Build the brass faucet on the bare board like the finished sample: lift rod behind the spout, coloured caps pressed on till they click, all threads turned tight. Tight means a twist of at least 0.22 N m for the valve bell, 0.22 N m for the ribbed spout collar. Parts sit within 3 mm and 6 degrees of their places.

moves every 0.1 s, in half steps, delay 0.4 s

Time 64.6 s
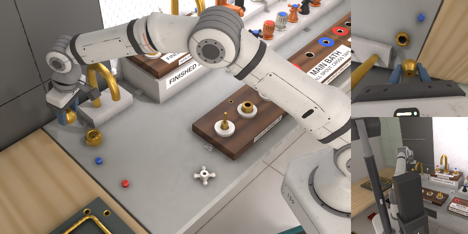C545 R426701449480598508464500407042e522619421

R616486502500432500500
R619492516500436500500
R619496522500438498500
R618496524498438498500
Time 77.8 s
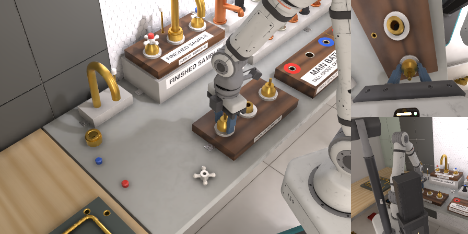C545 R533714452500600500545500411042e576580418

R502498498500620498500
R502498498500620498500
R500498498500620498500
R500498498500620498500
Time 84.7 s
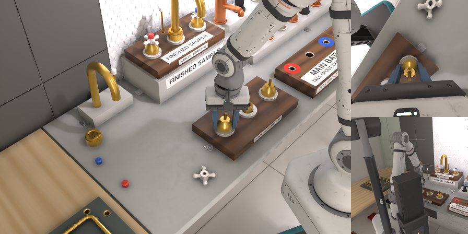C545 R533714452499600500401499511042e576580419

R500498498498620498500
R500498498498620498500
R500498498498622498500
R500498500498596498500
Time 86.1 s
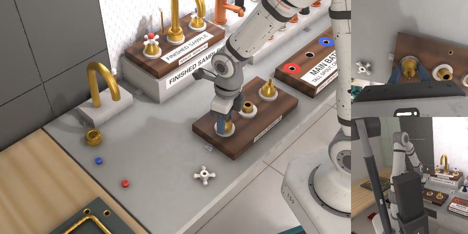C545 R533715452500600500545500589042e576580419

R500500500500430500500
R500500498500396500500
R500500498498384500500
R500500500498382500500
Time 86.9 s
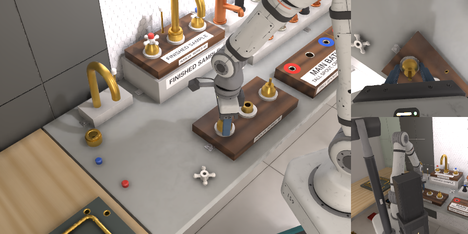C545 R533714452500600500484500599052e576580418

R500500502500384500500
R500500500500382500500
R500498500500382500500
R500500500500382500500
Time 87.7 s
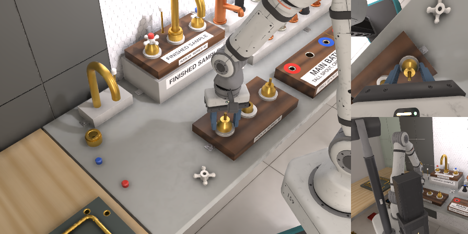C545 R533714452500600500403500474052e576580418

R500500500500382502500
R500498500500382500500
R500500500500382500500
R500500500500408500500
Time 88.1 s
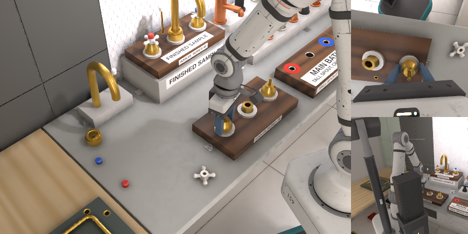C545 R533714452500600500455500411052e575580419

R500500500500452500500
R500500500
hold
R500500500500502500460
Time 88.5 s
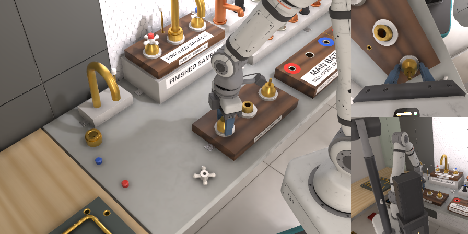C545 R533714452500600500536500407052e576580418

R500500500500500500460
R500500500500500500460
R500498500500500500460
R500498500500500500460
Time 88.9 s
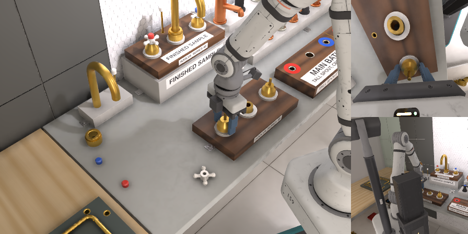C545 R533714452500600500555500417052e576580418

R500498500500500500490
R500498500500526500490
R500498500500568500490
R500498500500602500500
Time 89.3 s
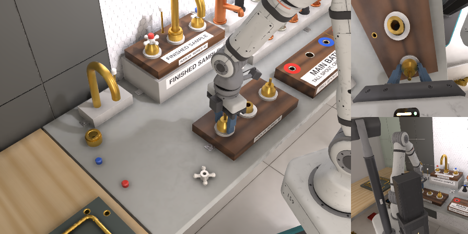C545 R533714452500600500555500417042e576580418

R500498500500614500500
R500498500500616500500
R500498498500616500500
R500498498500616498500
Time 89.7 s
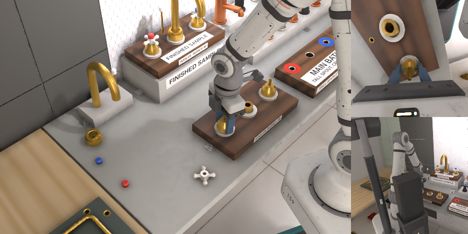C545 R533714452500600500537500407042e576580418

R500498498500616498500
R500498498500616498500
R500498498500616498500
R500498498500616498500
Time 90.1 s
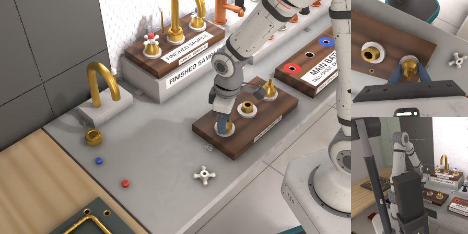C545 R533714452500600500457500410042e576580419

R500498498500616498500
R500498498500614498500
R500498498500614498500
R500498498500616498500
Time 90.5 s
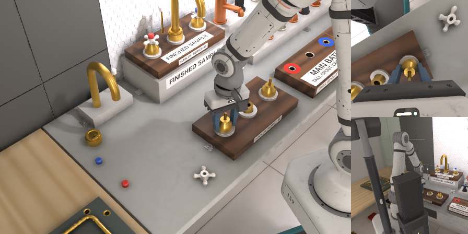C545 R533714452499600500405499470042e576580419

R500498498500616498500
R500498498500616498500
R500498498498616498500
R498498498498592498500
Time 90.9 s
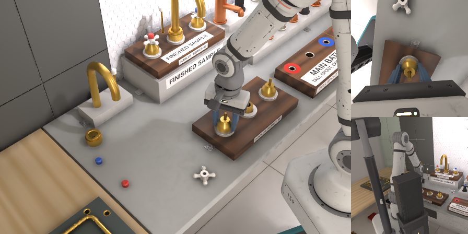C545 R533715452499600500413499549042e576580419

R498498498498548498500
hold
hold
hold
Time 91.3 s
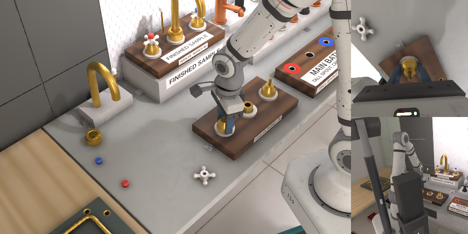C545 R533715452499600501477499597042e576580418

R502498500500502500511
hold
hold
hold
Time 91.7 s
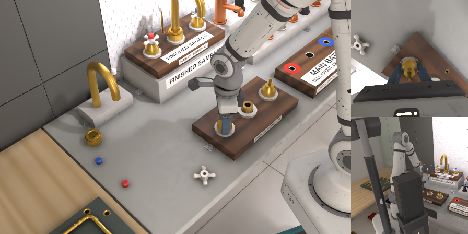C545 R532715452500600500497500600043e575580419

hold
hold
R494478498500496500500
R482458494500488500507
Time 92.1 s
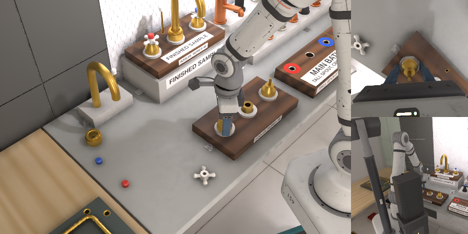C545 R533714452500600500497500600054e576580418

R451464488500464502500
R419488481500438500500
R398504477500422500500
R392506475498420500500
R394504475498420500500
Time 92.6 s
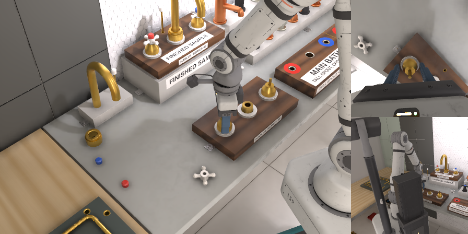C545 R531710451500600500494500600054e578579416

R392506475500418502500
R392506473500418502500
R394504473498418502500
R394504475498420500500
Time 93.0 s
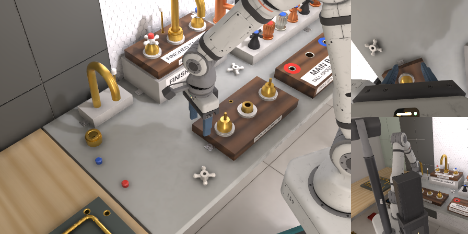C545 R513709447500600500447500585061e568582416

R394506475500420500500
R394506475500418502500
R393506479498418502500
R393504485498418502500
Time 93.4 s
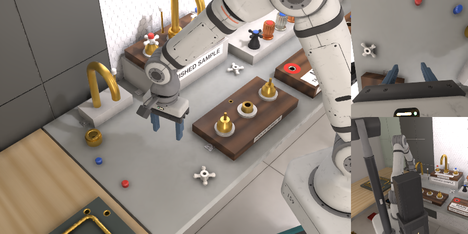C545 R490710441500600500409500541061e554588416

R390506493500416502500
R391506507500416502500
R396506523500416500500
R408504544500420500500
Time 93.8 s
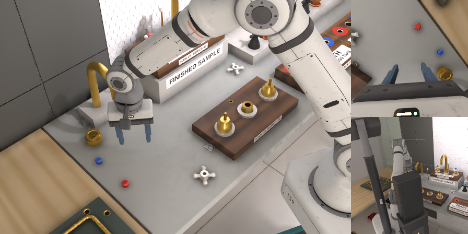C545 R468711436501600500401501484061e540597415

R425504558500430502500
R465502559500456502500
R502500548500482502500
R514496527
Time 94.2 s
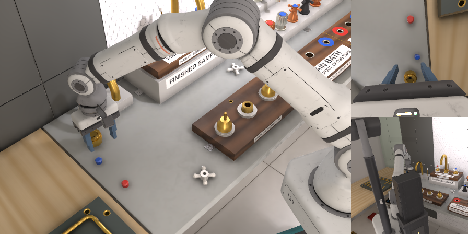C545 R446712436501600500427501431061e526611417

R507496511
hold
hold
R504522500
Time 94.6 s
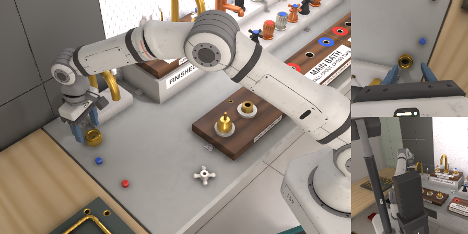C545 R437713447501600500454500411061e521621422

R508544501
R506556501
R502546500500500500460
R500530500500500500460
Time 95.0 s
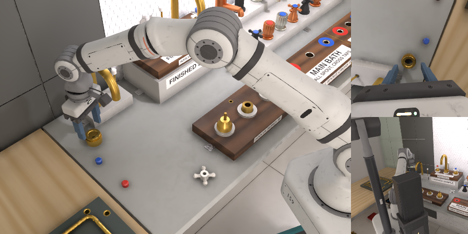C545 R438713449500600500454500411061e521620423

R500510500500500500460
hold
R500498500500500500460
R500500500500500500490
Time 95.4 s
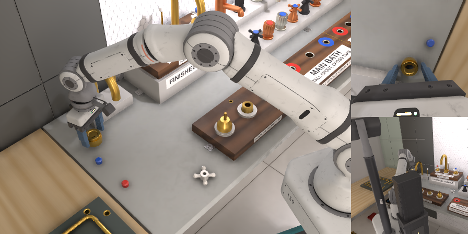C545 R439722449500600500454500411061e520623424

R500496500500500500490
R500472500500500500490
R499448492
R501434466
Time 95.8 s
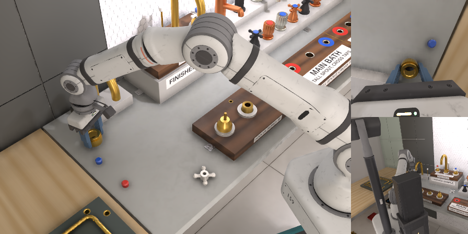C545 R439724449500600500454500411047e519624424

R503434442500498500500
R510420451500492500500
R526406474500484500500
R555412489498466500500
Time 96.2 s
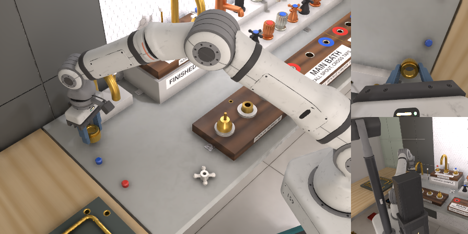C545 R439717448500600500454500411047e520622423

R584432485498450500500
R600450486500440500500
R607460493500434498500
R610476505500432498500
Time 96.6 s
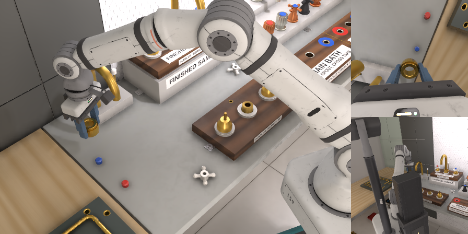C545 R443700439500600500462500408047e526612417

R611488517498432498500
R610498527498434500500
R609506535500434500500
R607510539500434500500
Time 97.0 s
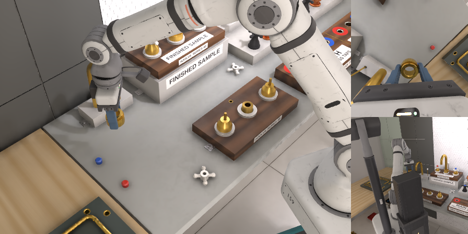C545 R463691437500600500505500400047e543595414

R605512541500436498500
R605512541500436498500
R605512541500436500500
R605510541500436500500
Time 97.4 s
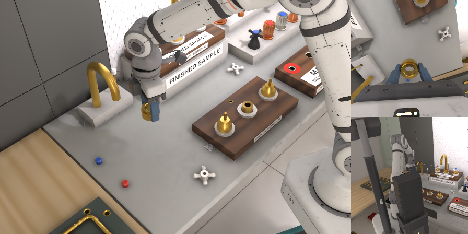C545 R486691443499600500550500413047e559586414

R605510541500436500500
R605512541500434500500
R605512539500434500500
R603512541502436500500
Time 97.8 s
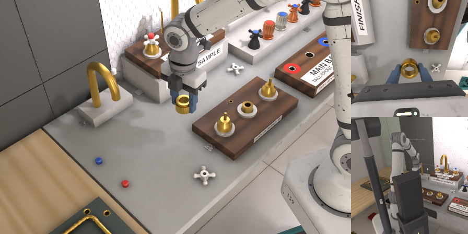C545 R507694452500600499583500444047e571581415

R603512541502436500500
R601516539500436498500
R593524536500438498500
R564532526500454500500
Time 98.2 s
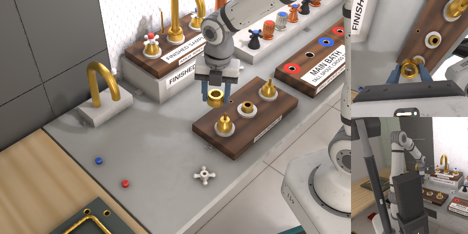C545 R529697461499600499599500487047e582578415

R531536515500472500500
R508526505
hold
hold
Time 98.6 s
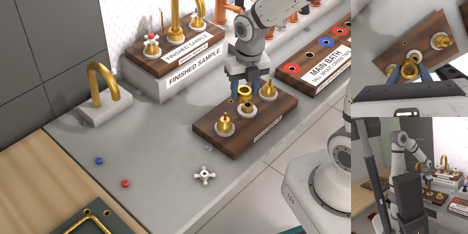C545 R549701469500600500595500531047e588577415

R500498500
R500502500
R500516502
R502530502
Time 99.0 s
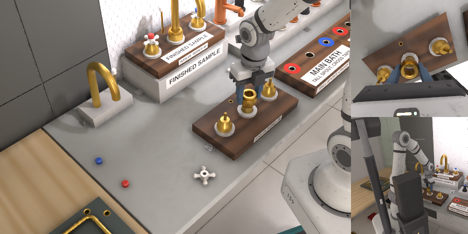C545 R551706470500600500593500538047e587578419

R502536502
R500532500
R500520500
hold
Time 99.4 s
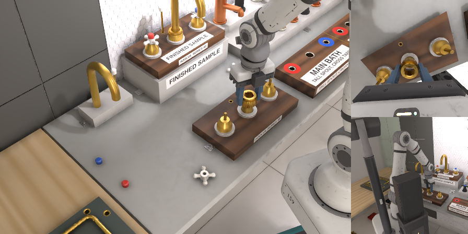C545 R551708470500600500593500538047e586578420

hold
R500504500500546500500
R500504500502592500500
R500504500502616498500
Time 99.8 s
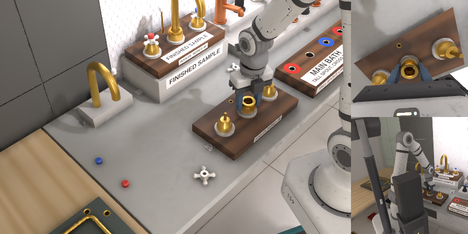C545 R551713470500600500593500538047e583580425

R500504500500618498500
R500504500500620498500
R500504500500620498500
R500502500500618498500
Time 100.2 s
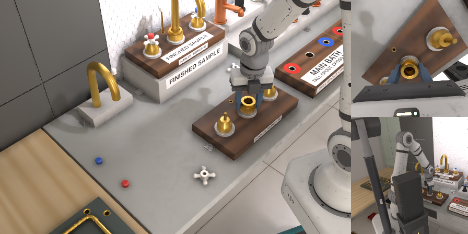C545 R551713470500600500600500498047e583580425

R500502500500618500500
R500502500500620500500
R500502500500620500500
R500502502500620498500
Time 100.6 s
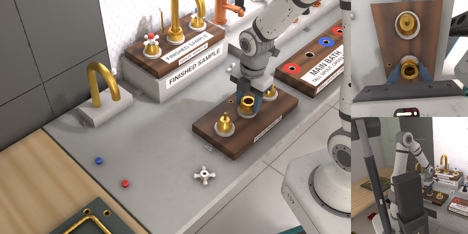C545 R551713470500600500566500425047e583580425

R500502502500618498500
R500502502500618500500
R500502502500620500500
R500502502500620500500
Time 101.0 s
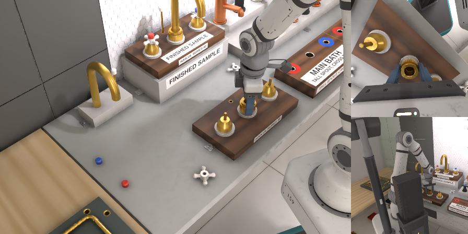C545 R551713470500600500488500401047e583580424

R500502502500620500500
R500502502500620498500
R500502502500620498500
R500502502502618498500
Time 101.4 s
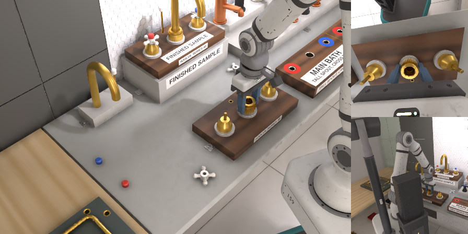C545 R551713470500600500418500442047e583580425

R500502502502618498500
R500502502500620498500
R500502502500620498500
R500500502500620498500
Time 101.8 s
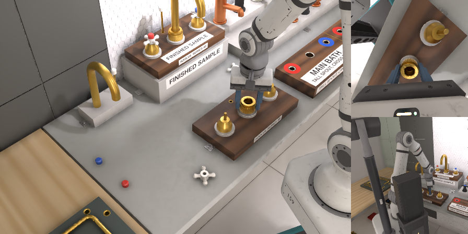C545 R551713470500600499403500522046e583580425

R500500502500618498500
R500500502500618498500
R500500502500620498500
R500500502500620500500
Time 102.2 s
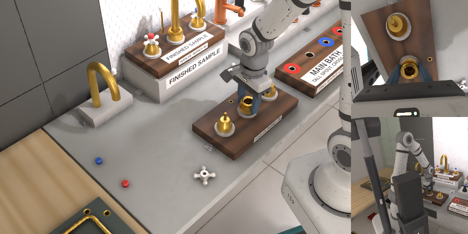C545 R551713470500600500451500587046e583580425

R500500502500612500500
R500500502500572500500
R500500502500530500500
hold
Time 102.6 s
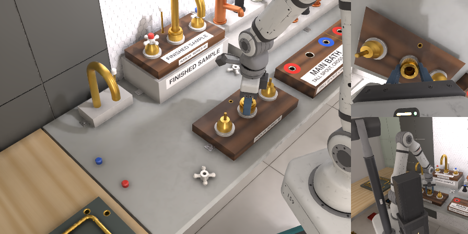C545 R551713470500600500532500595046e583580425

hold
R500502502500500500510
R500502502500500500509
hold
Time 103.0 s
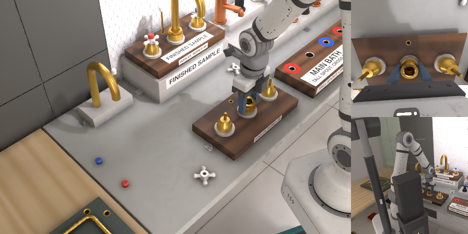C545 R551713470500600500569500573046e583580425

hold
R500498500500492500500
R500498500500452500500
R500498500500410500500
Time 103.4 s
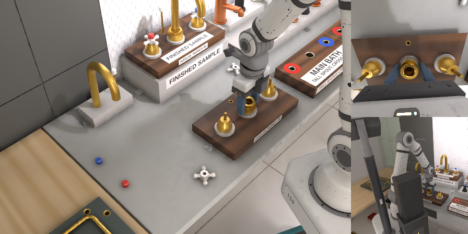C545 R551714470500600500569500573056e583580425

R500500498500386500500
R500500500500380500500
R500500500500380502500
R500500500500380502500
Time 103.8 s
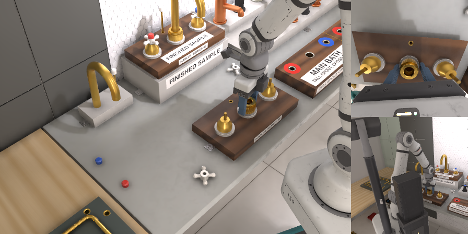C545 R551714470500600500551500586055e583580425

R500500500500380500500
R500500500500378500500
R500500500498378500500
R500500500498380500500
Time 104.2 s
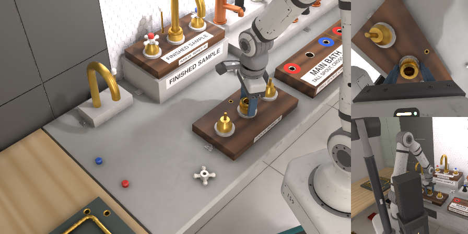C545 R551714470500600500470500595055e583580425

R500500500500380500500
R500500500500380502500
R500498500500380502500
R500500500500380500500
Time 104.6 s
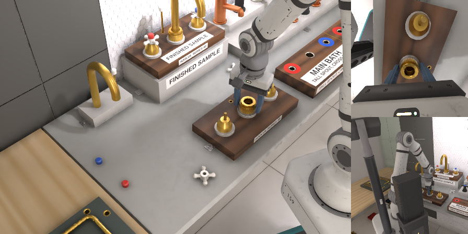C545 R551714470500600500408500539055e583580425

R500500500500380500500
R500500500500380500500
R500500500500380500500
R500500500500378500500
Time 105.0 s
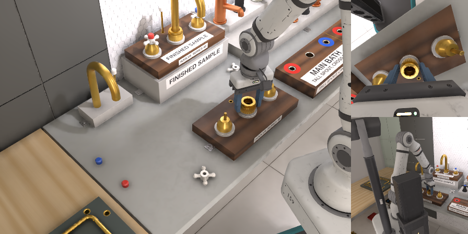C545 R551714470500600500410500456055e583580425

R500500500498378500500
R500500500498380500500
R500500500500380500500
R500498500500388502460
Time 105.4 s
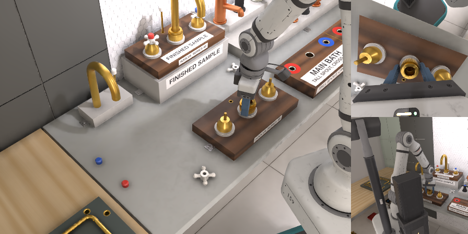C545 R551714470500600500474500403055e583580425

R500498500500428502460
R500500500500470500460
R500500500500494500460
R500500500500500500490
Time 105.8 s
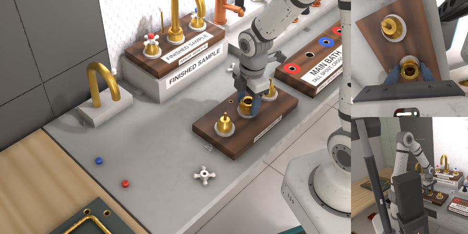C545 R551714470500600500556500417055e583580425

R500500500500502500490
R500500500500508500490
R500500500500548500500
R500500500500592498500
